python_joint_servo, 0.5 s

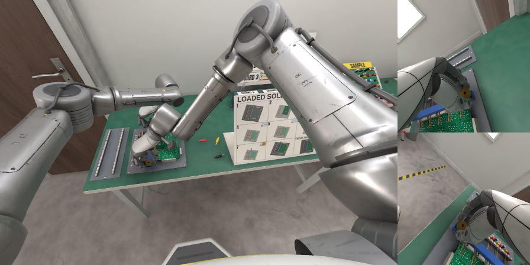R joints 105 20 -127 104 40 3 51, 486 143 45, 1 0 -100, -18 98 0, 22, tips 15 31 135, 26 69 136, 7 70 135, -11 43 71. L joints 81 24 -91 70 79 -105 163, 708 144 46, 0 -1 -100, 18 -98 1, 22, tips 15 -30 134, 26 -68 136, 7 -69 135, -11 -43 71. Torso joints 713. Base. Camera 135 -12 599, 65 -10 -75, -15 -99 0
right.servo_j([1.824, 0.347, -2.210, 1.815, 0.704, 0.049, 0.882])
right.gripper.move(0.022)
right.move_thumb(0.015, 0.031, 0.135)
right.move_index(0.026, 0.069, 0.136)
right.move_middle(0.007, 0.070, 0.135)
right.move_ring(-0.011, 0.043, 0.071)
left.servo_j([1.413, 0.425, -1.582, 1.220, 1.378, -1.826, 2.836])
left.gripper.move(0.022)
left.move_thumb(0.015, -0.030, 0.134)
left.move_index(0.026, -0.068, 0.136)
left.move_middle(0.007, -0.069, 0.135)
left.move_ring(-0.011, -0.043, 0.071)
torso.move(0.713)
base.move(0.000, 0.000, 0.000)

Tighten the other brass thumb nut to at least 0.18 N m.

right.servo_j([1.492, 0.413, -1.840, 2.033, 0.498, -0.964, 1.584])
right.gripper.move(0.004)
right.move_thumb(0.016, 0.042, 0.131)
right.move_index(0.025, 0.065, 0.134)
right.move_middle(0.007, 0.064, 0.133)
right.move_ring(-0.011, 0.043, 0.066)
left.servo_j([1.443, 0.656, -1.766, 1.682, 0.954, -1.462, 2.317])
left.gripper.move(0.004)
left.move_thumb(0.016, -0.042, 0.131)
left.move_index(0.025, -0.064, 0.134)
left.move_middle(0.007, -0.065, 0.134)
left.move_ring(-0.011, -0.043, 0.066)
